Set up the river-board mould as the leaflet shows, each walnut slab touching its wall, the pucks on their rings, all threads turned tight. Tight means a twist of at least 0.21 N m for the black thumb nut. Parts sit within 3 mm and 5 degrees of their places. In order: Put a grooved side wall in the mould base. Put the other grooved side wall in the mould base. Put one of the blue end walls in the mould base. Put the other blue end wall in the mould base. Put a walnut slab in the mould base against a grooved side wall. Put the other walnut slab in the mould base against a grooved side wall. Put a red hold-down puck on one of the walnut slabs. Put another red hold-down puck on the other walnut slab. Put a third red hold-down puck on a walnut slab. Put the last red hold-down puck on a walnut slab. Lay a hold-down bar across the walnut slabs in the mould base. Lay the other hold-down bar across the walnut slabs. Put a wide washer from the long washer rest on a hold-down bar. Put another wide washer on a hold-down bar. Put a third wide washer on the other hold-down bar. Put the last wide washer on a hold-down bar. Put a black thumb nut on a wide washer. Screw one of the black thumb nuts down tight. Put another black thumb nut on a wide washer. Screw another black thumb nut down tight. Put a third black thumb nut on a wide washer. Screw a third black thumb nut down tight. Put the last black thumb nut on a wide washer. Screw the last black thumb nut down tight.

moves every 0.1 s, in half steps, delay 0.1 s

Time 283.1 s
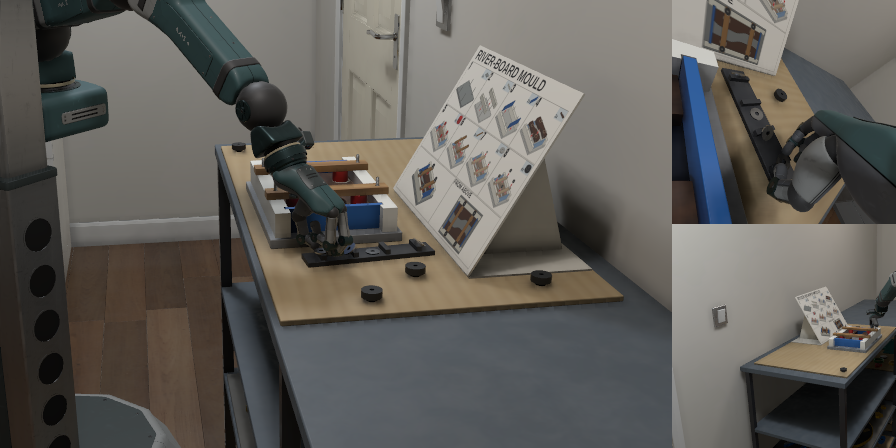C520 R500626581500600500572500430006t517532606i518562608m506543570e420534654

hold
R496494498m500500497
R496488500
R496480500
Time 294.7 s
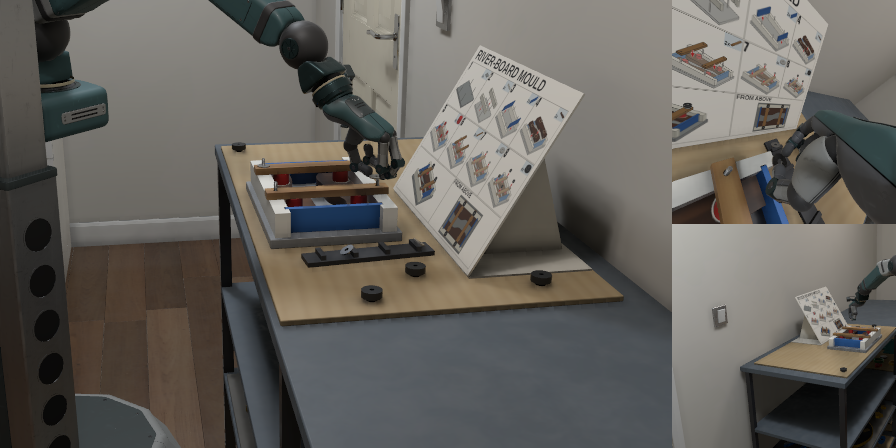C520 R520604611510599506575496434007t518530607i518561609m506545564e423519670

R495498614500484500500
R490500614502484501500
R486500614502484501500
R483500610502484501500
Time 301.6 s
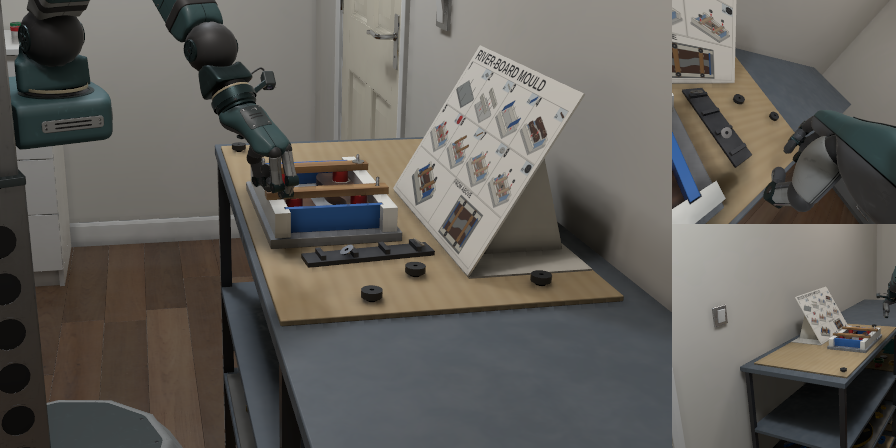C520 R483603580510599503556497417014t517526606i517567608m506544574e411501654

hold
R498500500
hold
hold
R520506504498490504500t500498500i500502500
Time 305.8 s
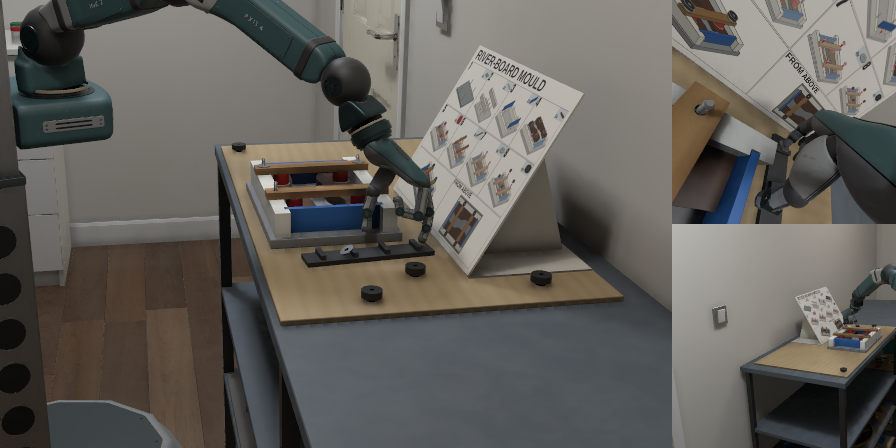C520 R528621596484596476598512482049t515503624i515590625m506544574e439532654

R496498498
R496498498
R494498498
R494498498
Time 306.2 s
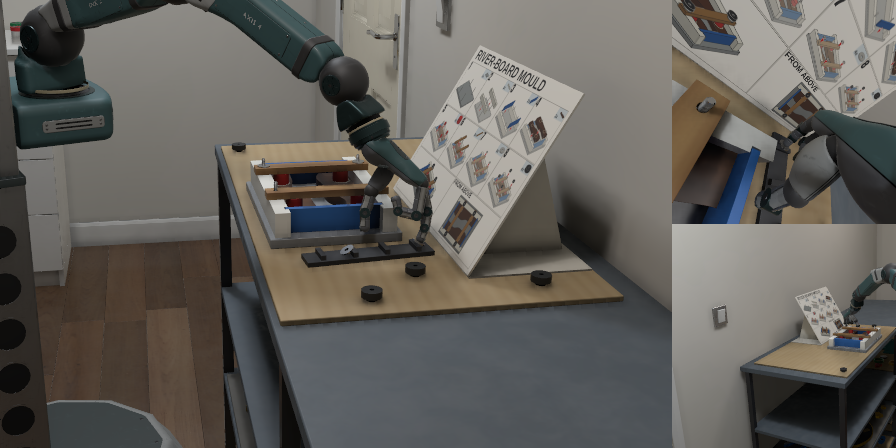C520 R527620595484596477598512481049t515503624i515591625m506544574e438532654

R494498498
R492500498
R492500498i500498501
R492502498
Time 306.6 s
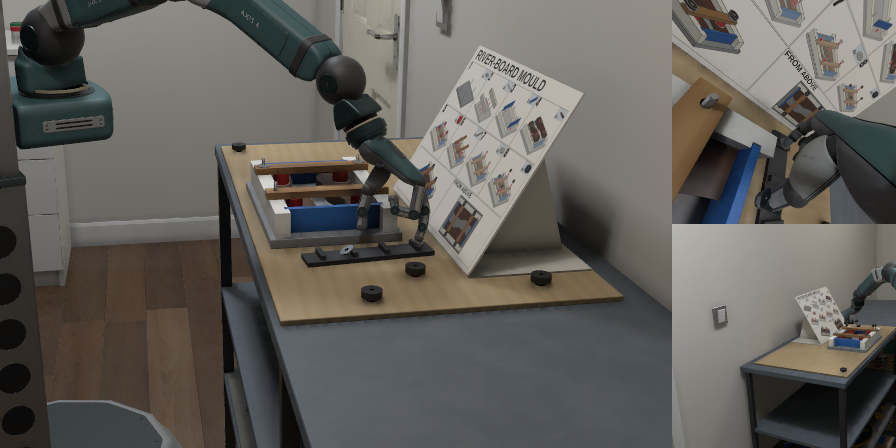C520 R526620595484596476597512481050t515503624i515592625m506544574e438530654

R494502498502502502500
Ri500495500
hold
R498504498500500500500i500494500
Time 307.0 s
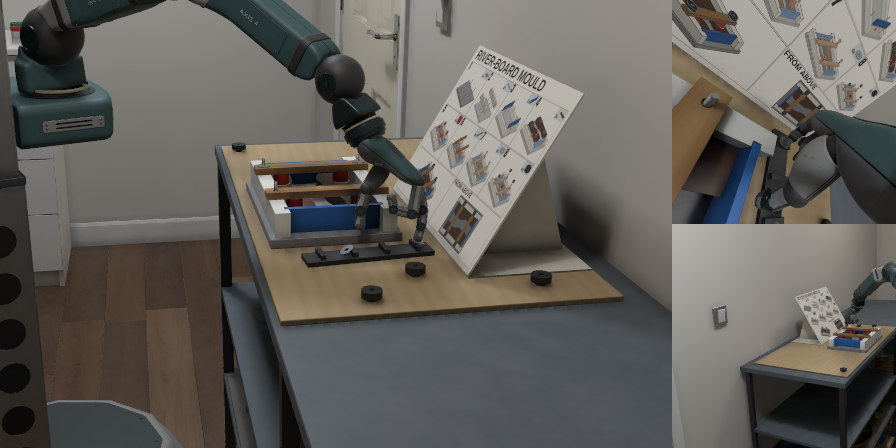C520 R525620595484596477597512480050t515503624i515593625m506544574e437530654

hold
R498502498i501497501
hold
Ri501499501
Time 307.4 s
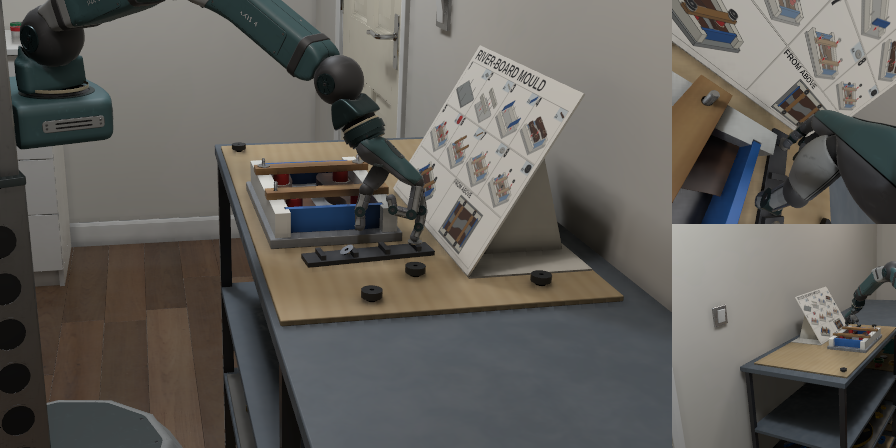C520 R525620595484596477597511480048t515503624i515588626m506544574e437530654

R498498500
R500492500t500502499i500498496
R502482498502502500500t501508493i500491483
R506472498502506498500t501512484i500491482
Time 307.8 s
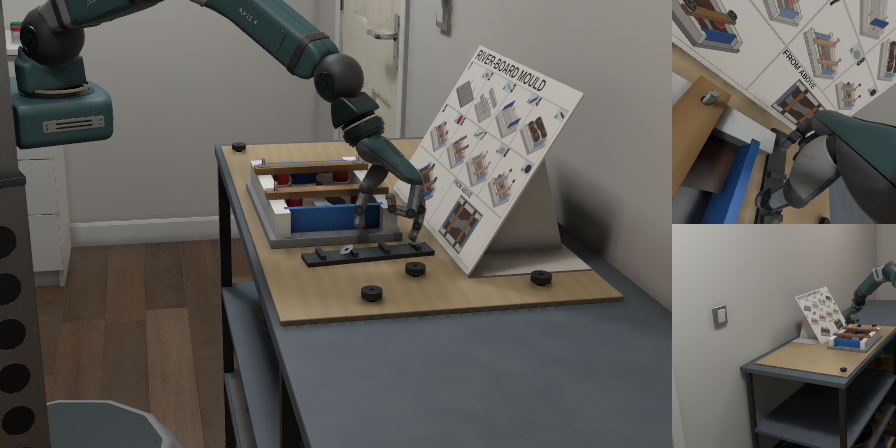C520 R525619595484596477597512480045t515504624i515585624m506544574e437529654

R512470496506514492500t501510484i501492487
R518474492510524488500t500509488i501491495
R524482490514530486500t500510495i501491499
R526492490516530486500t501506499i501495500
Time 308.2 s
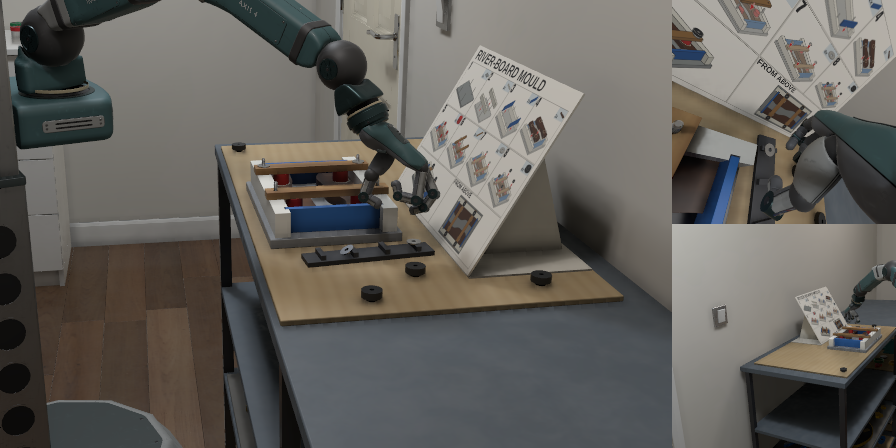C520 R528613594487598484595507469025t516518607i517573608m506544574e437529654

R526504490516530484500i500497500
R524516490514530484500i500499500
R520518492512526486500
R516516496510518490500t499499499
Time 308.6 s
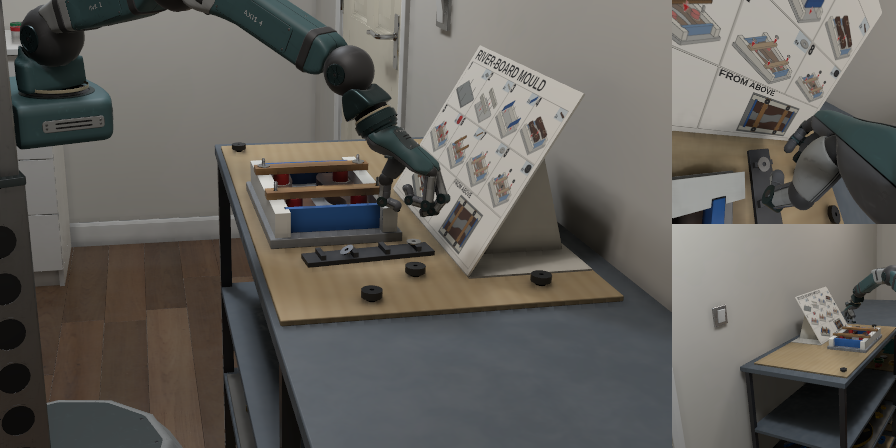C520 R533615592496600497586502450018t517523607i517568608m506544574e439534653

R508510498504510494500t499502499i500497499m500500499
Rt500503500i500499500m500500501
Rt500502499i500498499m500499500
Rt501501500i500501500m500500501
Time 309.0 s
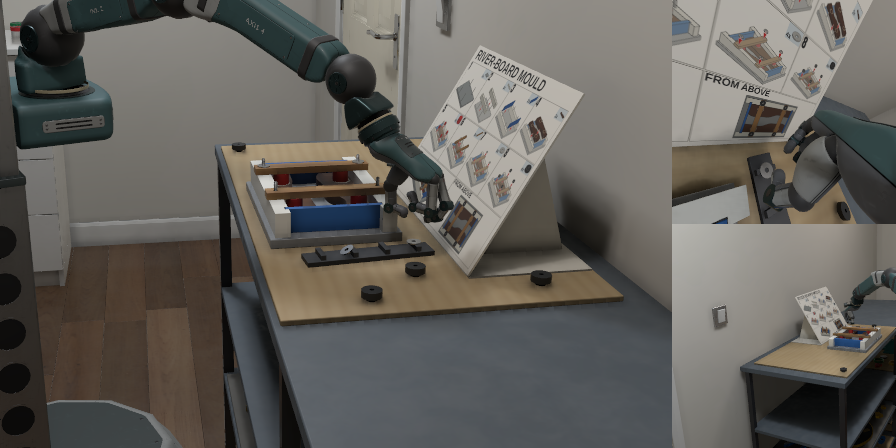C520 R535616592500600500583500444016t517525606i517567607m506544574e439537652

R500502500500500500500t500501500
R500520502
R498540502
R498544502
R498532500500500498500
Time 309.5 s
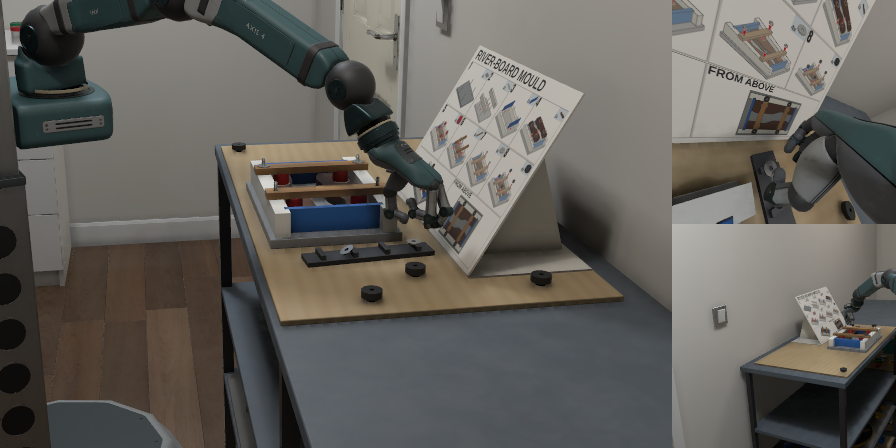C520 R535620592500600500583500444015t517526606i517568607m506544574e440539652

R498520500
R500516500
R500510500500500500500
R500504500
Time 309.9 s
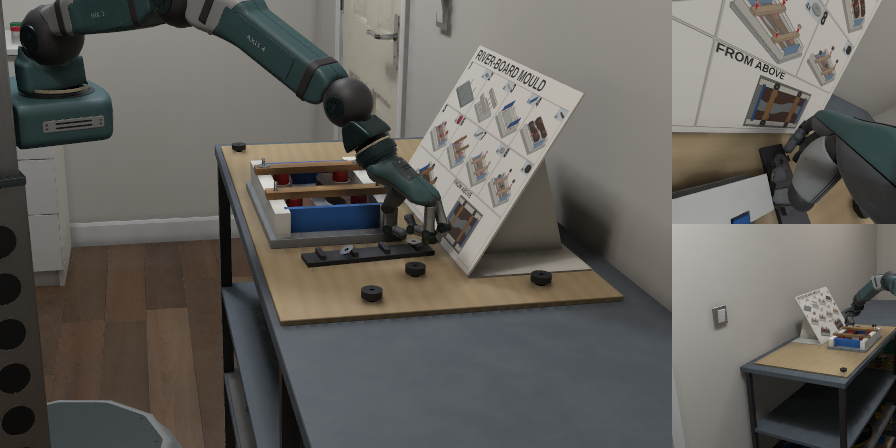C520 R535626592500600500583500444015t517526606i517568607m506544575e440541651

hold
Rt500505500i500496500
hold
Rt501504500i501495500
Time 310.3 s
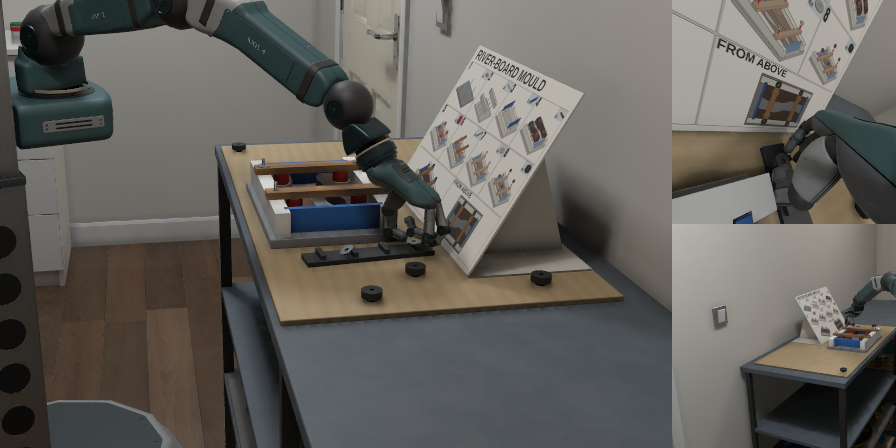C520 R535626592500600500583500444012t517528606i517566607m506544575e440541651

Rt501502500i501495500
Rt500498500i500499500
Rt500500499i500498499m500500498
Rt500501498i500498498m500500497
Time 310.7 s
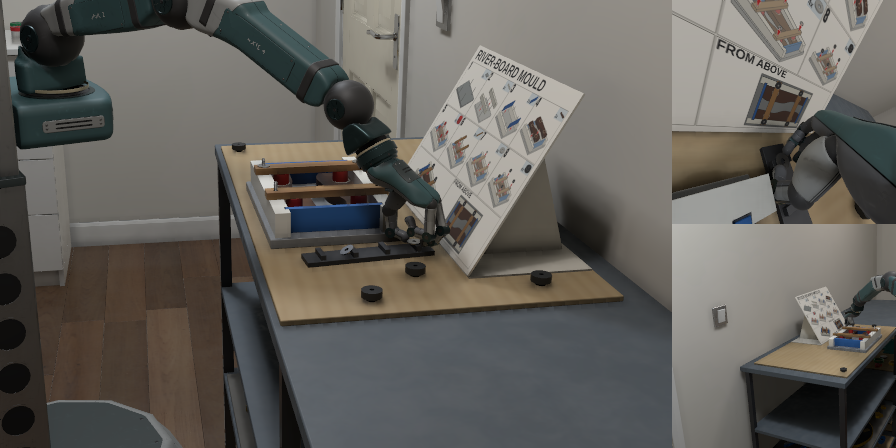C520 R535626592500600500583500444010t517529607i518564608m506544574e440541651

Ri500497499m500500497
Rm500500497
Rt501501500m500500497
Rm500500497
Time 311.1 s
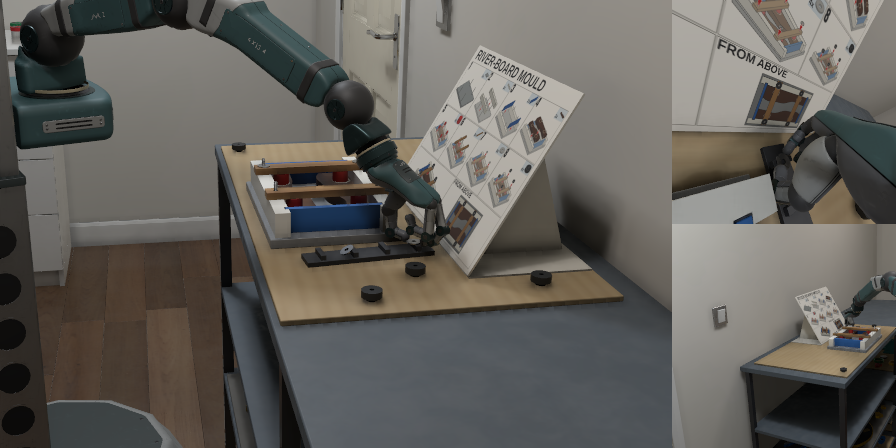C520 R535626592500600500583500444009t517530606i518564608m507544571e440541651

hold
R500494500t501502499m500500498
R500486500i501496498m500500498
R500480498t502503499i501495498m500500497
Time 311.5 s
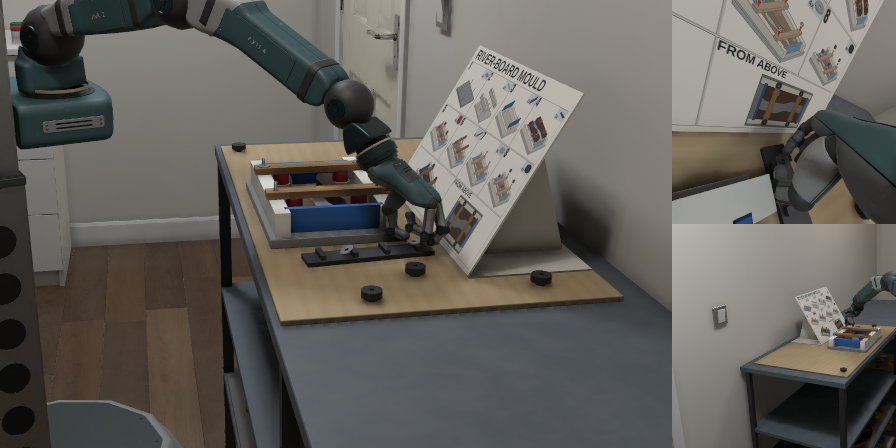C520 R535626592500600500583500444008t517531606i518563608m507544568e440541651

R498478498t501502500
R498466500t500501500i500498500m500500499
R498448502m500500501
R492424504t500501500i500499500m500500502
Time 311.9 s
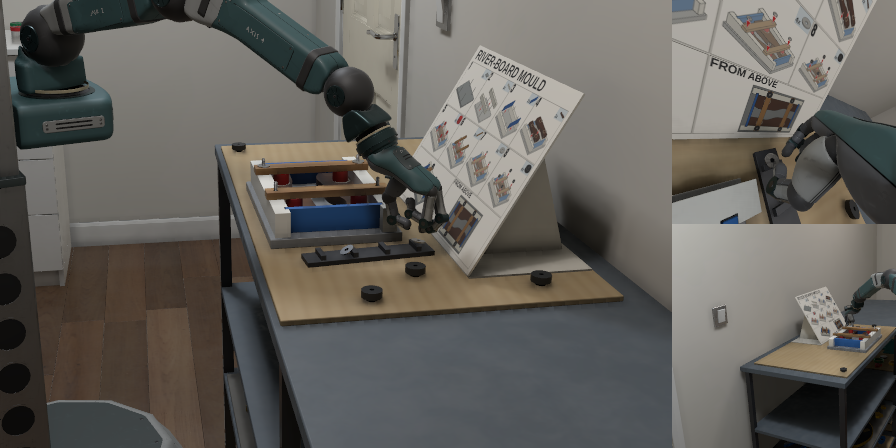C520 R535619592500600500583500444005t518532606i518560607m507544565e440538652

R480416506t500502500
R466436511500502500500t500504501i500496501m500500508
R474472508t500504501
Rt500504501i501496501
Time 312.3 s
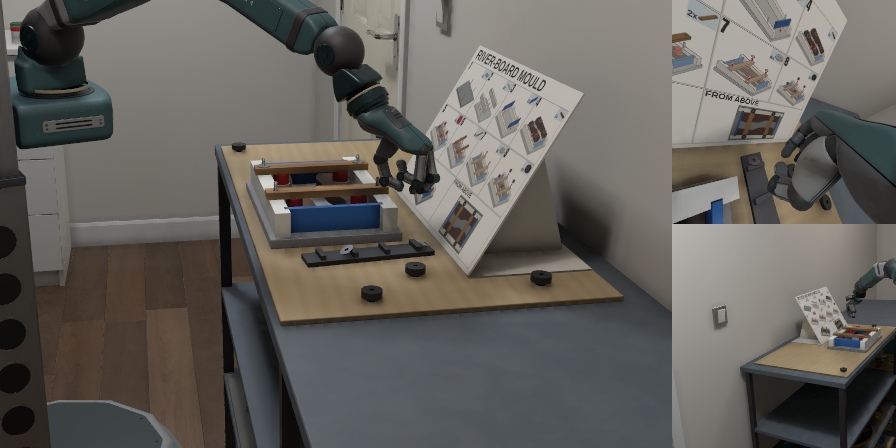C520 R530606594501600500582499443001t518534606i518558608m507543571e435526654

Rt500503500i501495500
Ri501495500
Rt500502499
Rt499492500i498512500
